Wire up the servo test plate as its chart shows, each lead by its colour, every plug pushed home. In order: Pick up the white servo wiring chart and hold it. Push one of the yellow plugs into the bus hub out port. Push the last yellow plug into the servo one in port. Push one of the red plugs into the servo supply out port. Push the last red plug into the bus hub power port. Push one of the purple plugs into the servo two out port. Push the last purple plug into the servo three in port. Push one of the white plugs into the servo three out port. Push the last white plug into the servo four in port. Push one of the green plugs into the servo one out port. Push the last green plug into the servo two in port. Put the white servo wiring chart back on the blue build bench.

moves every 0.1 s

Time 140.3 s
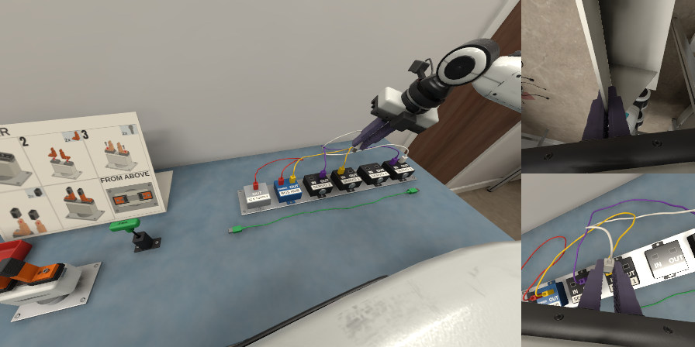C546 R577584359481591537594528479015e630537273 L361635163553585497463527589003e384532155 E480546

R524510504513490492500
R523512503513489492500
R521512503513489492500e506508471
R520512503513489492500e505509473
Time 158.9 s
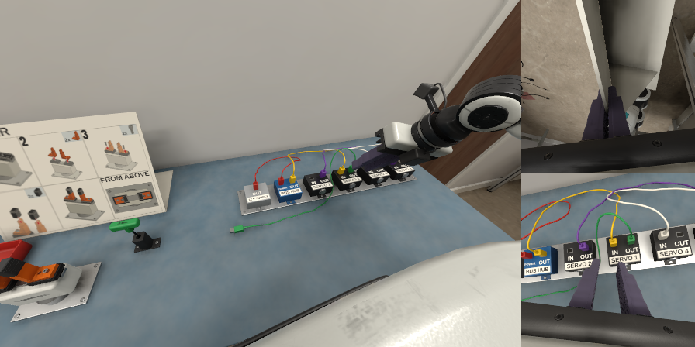C546 R570587339482589542598522497028e635536256 L361635163553585497463527589003e384532155 E480546

R479488482486510509500
R478490482486510508500
R477492482486510508500
R476495482486510509500
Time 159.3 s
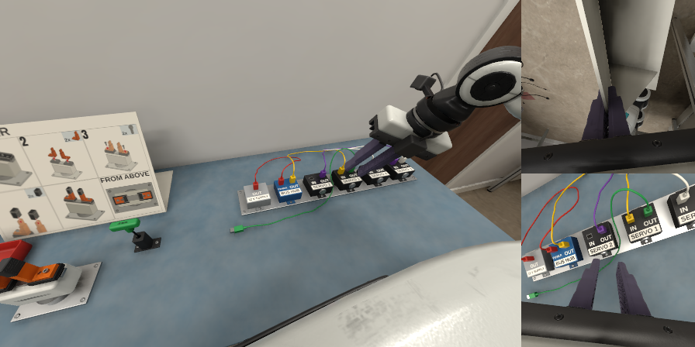C546 R560583331475593526592531476028e633536264 L361635163553585497463527589003e384532155 E480546

R475497482486510509500
R474499483486510509500
R474500484487510508500
R473500484487510508500
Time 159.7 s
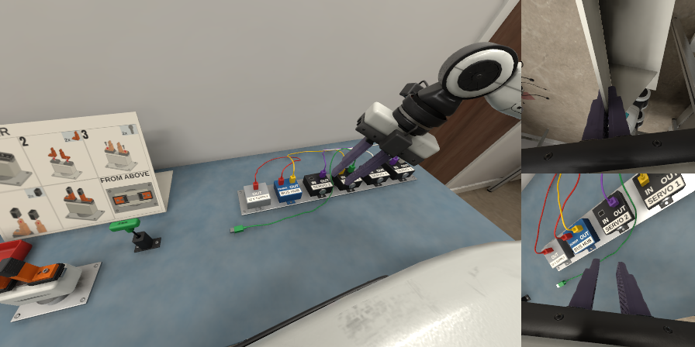C546 R549583323466594511582535455028e631536271 L361635163553585497463527589003e384532155 E480546

R472500484486510509500
R472500486486510509500
R471501487486510509500
R470502487487510509500
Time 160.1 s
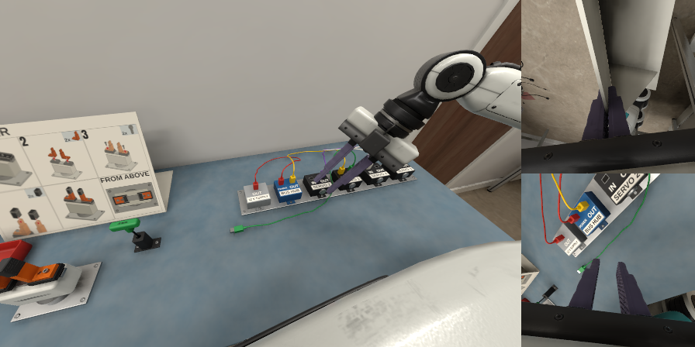C546 R538583317456590499570533437028e628537277 L361635163553585497463527589003e384532155 E480546

R470503488487510509500
R470504490487510509500
R470507492486510509500
R470510493486510509500
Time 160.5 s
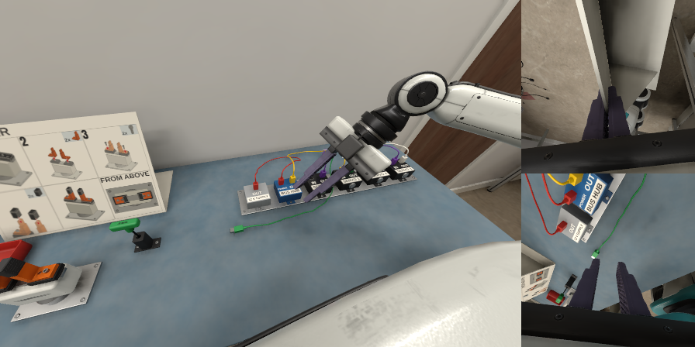C546 R522586312443581487553525419028e626538282 L361635163553585497463527589003e384532155 E480546

R470513495487510509500e495503511
R470517496487510509500e494503511
R471521497487510508500
R472527499488510508500
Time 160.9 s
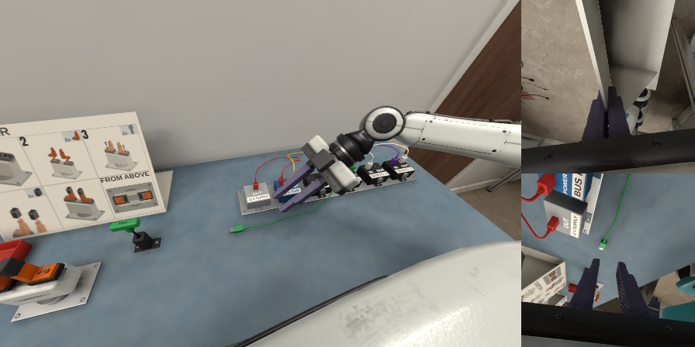C546 R509594310431570482538513408028e623540288 L361635163553585497463527589003e384532155 E480546

R473532500488510508500
R477534501490509507500
R481532502492507506500
R486524502494505505500
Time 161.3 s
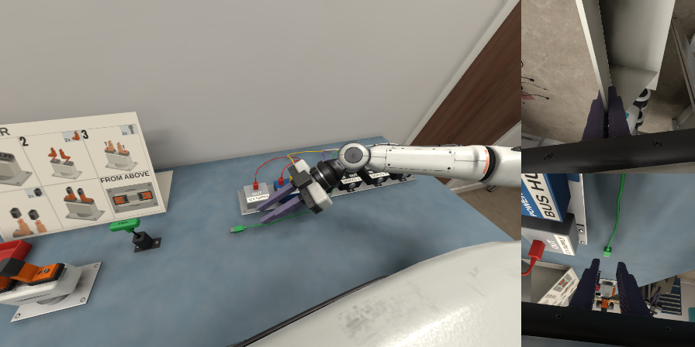C546 R499608311422559480525501403028e618547293 L361635163553585497463527589003e384532155 E480546

R492516501496503503500
R496508501499502501500
hold
hold
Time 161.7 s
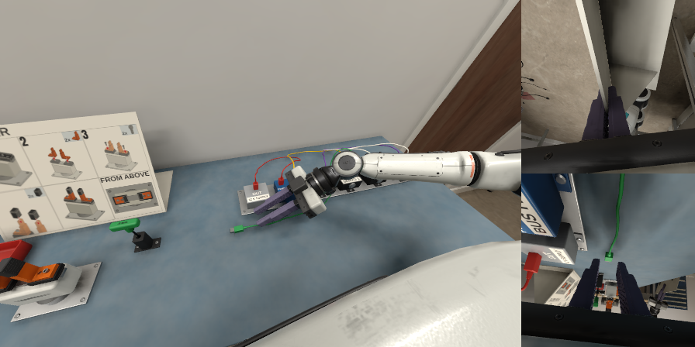C546 R497611311420558481523500403028e616550294 L361635163553585497463527589003e384532155 E480546

R501500500500500500500
hold
hold
R493503498
R486507495500499500500
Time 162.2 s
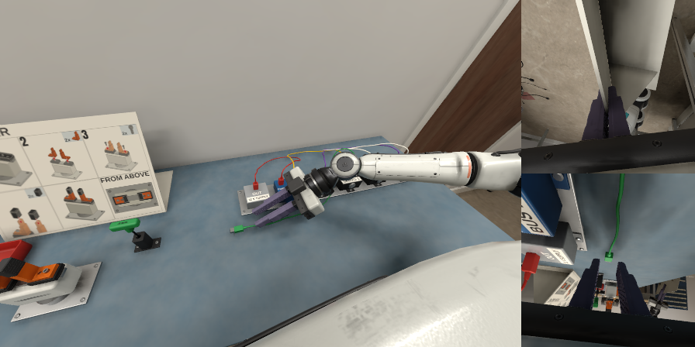C546 R496611311420557481523500403028e616550295 L361635163553585497463527589003e384532155 E480546

R480511493
R477513493
R479513493
R484511495
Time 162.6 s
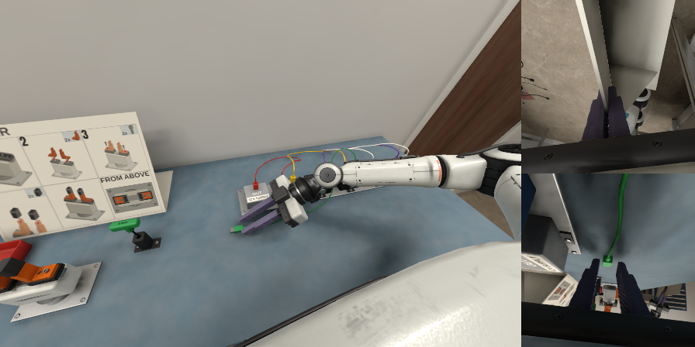C546 R486617307421557480524499403028e609555301 L361635163553585497463527589003e384532155 E480546

R489509497
R493506499
R497503500
R499502499
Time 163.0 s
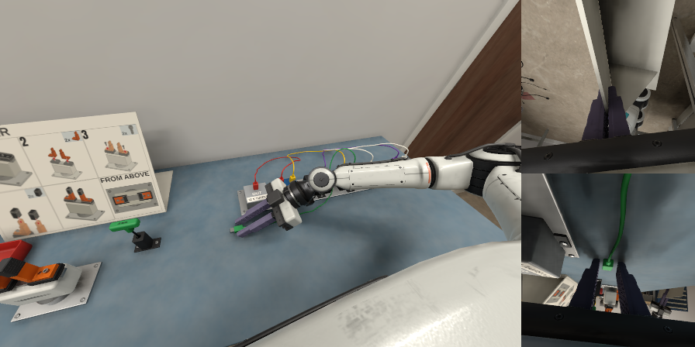C546 R483619307420557480524500403028e606556303 L361635163553585497463527589003e384532155 E480546

R499502499500499500472
hold
hold
hold
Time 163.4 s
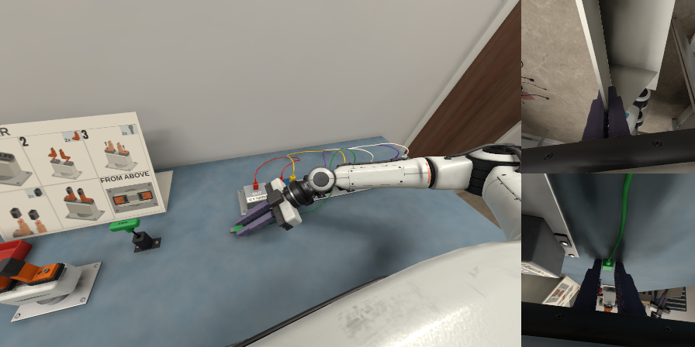C546 R483619307420557480524500403021e606556303 L361635163553585497463527589003e384532155 E480546

hold
hold
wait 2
R503498500
R507494501
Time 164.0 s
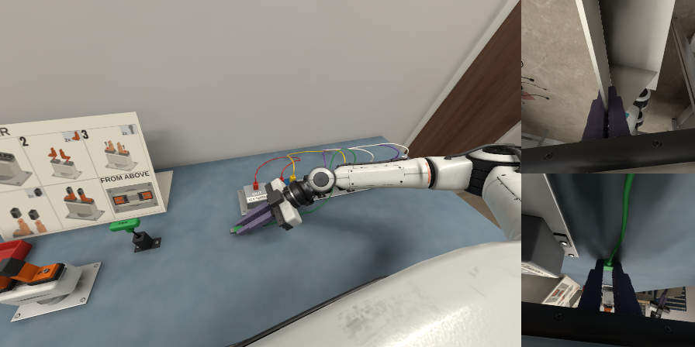C546 R484619307421557480525500403015e606556302 L361635163553585497463527589003e384532155 E480546

R512486503501500499500e510488495
R517478504502499499500e513482493
R520469503503497498500e515481490
R522463502505495496500
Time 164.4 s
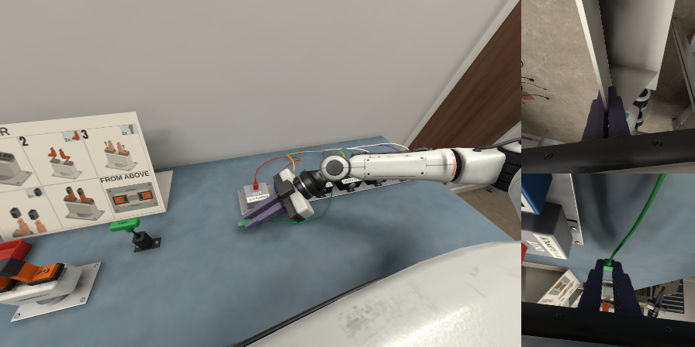C546 R491609308422559480526502403015e612549299 L361634163553585497463527589003e384532155 E480546

R522461501509492495500
R521461500511490494500
R520466500512489492500
R520472501512489492500
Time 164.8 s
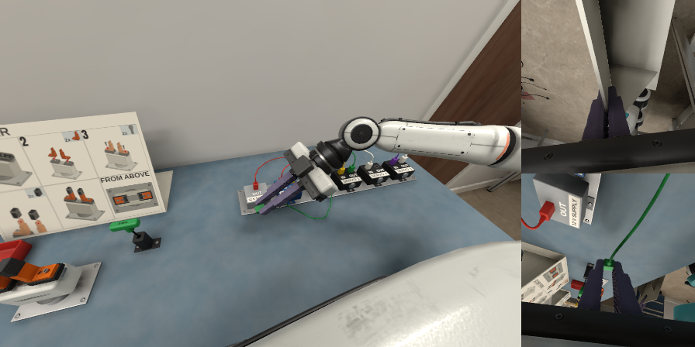C546 R500593308431570481540514409015e617542295 L361635163553585497463527589003e384532155 E480546

R520478503513489492500
R520483504513488492500
R520487506513488491500
R520491508513489491500
